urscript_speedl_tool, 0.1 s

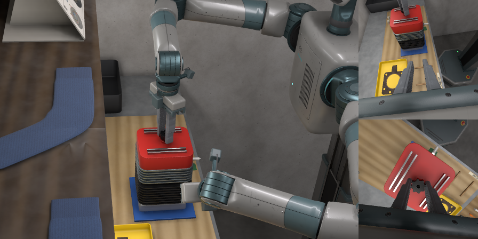R 28 1118 1479, 1 100 1, 55 0 -84, 35. L 116 1068 1163, -11 71 70, 99 0 15, 24. Base. Camera 1394, 4 58 81, 100 -6 0

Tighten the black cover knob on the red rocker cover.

speedl(in_tool([0.000, 0.000, 0.000, -0.03, 0.01, 2.11]), a=5) # right
rq_move(255) # right
speedl(in_tool([0.000, 0.000, 0.000, 0.00, 0.00, 0.00]), a=5) # left
rq_move(207) # left
set_base([0.000, 0.000, 0.00])
